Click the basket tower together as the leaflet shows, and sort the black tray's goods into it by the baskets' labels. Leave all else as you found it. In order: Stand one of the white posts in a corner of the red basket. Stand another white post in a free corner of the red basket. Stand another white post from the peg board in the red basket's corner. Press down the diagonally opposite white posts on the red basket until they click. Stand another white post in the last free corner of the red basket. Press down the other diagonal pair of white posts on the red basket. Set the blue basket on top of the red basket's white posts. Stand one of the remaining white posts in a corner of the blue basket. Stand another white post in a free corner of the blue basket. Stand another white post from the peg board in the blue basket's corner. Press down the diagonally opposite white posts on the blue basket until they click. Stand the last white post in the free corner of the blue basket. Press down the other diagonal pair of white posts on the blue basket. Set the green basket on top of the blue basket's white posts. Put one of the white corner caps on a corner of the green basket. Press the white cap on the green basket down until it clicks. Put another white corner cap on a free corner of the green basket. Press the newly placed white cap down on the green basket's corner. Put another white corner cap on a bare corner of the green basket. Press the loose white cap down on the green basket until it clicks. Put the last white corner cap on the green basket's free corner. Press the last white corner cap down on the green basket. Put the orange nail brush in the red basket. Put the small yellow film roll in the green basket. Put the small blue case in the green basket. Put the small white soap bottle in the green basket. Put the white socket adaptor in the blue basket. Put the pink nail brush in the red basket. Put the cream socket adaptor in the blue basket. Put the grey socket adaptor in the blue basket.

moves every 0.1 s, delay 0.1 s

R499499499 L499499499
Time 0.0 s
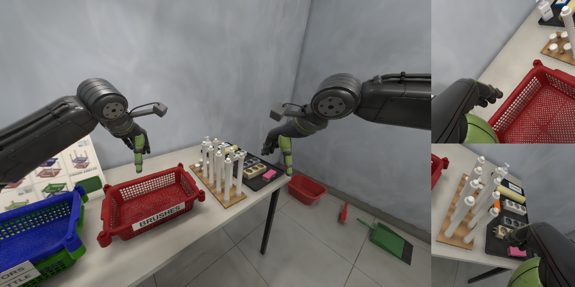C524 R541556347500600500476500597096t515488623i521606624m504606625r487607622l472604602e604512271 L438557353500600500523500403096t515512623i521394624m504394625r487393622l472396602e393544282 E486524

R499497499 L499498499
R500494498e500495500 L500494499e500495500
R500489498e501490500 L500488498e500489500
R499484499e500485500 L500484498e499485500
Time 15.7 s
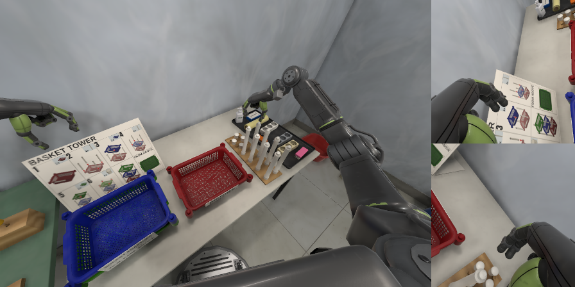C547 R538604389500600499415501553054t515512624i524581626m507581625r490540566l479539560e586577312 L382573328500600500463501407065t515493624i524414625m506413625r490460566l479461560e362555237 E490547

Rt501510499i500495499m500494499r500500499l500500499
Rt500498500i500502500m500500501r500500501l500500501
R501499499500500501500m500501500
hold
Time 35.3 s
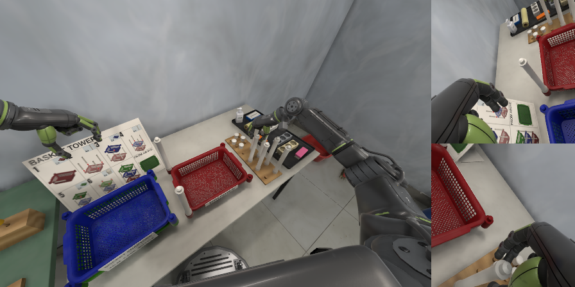C547 R546625377500600500413500550029t515524625i524568625m506568626r490540566l478539559e598585299 L401577322500600500444500417065t515493624i524414625m506413625r490460566l479461560e362556237 E490547

Rt500506500i500495500m500495500 L533505488500510499500
R501499499t500505500i500495500m500494500 L533506488500510500500
Rt500505500i500495500m500494500 L533507488500510500500
Rt500506500i500495500m500494500 L533507489500510500500
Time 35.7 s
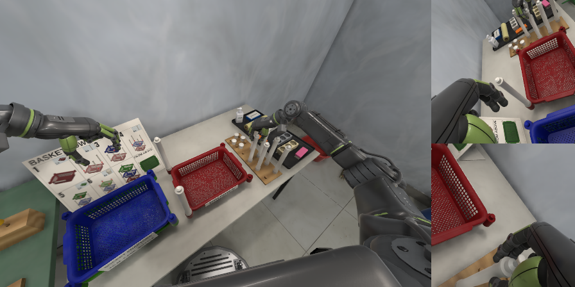C547 R546627377500600500413500550017t515530625i524562625m506561626r490540566l478539559e598586299 L416580317500600500432500427065t515493624i524414625m506413625r490460566l479461560e362557239 E490547

Rt500501499m500500499 L532506489500511500500
Rt500511497i499496499m499496498r500500499 L532507488500511500500
R500498499t501519493i498493497m499492495r500500497l501500498 L533507488500510499500e504502515
R500490499t502522492i498492496m499490495 L533506488500510499500e504502516
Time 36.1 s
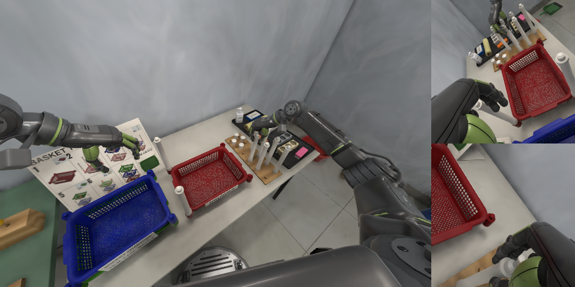C547 R546627377500600500413500550014t515531625i524560626m506560626r490540565l478539559e598586299 L430584312500600500421500439065t515493624i524414625m506413625r490460566l479461560e363559244 E490547

R500480499t502517494i498493497m500491496r500500497l501501497e502490504 L532505488500510500500
R496469501500501500500t502516495i498492497r500500497 L532505488500510500500
R488462504500502500500l501500497 L533505488500510500500
R472463510500502500500r500500497l500500498 L533504488500510500500
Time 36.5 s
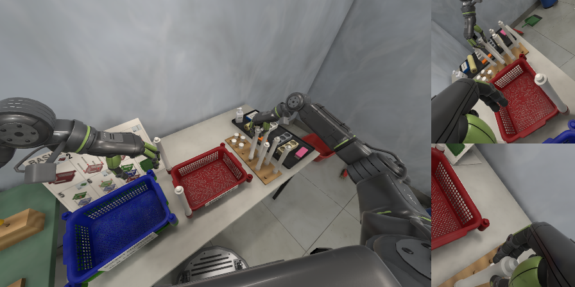C547 R545618378500600500414500551013t515532624i524561625m506560625r490540561l479540556e598582300 L445586307500600500412500452065t515493624i524414625m506413625r490460566l479461560e365560252 E490547

R458468516500502500500 L532503489500510499500
R449472520500503500500r500501497l500500498 L530503489500510499500
R447473522501503500500 L528503489500510500500
R451473519501503500500t501517494r500501498l500501498 L526503490500509500500
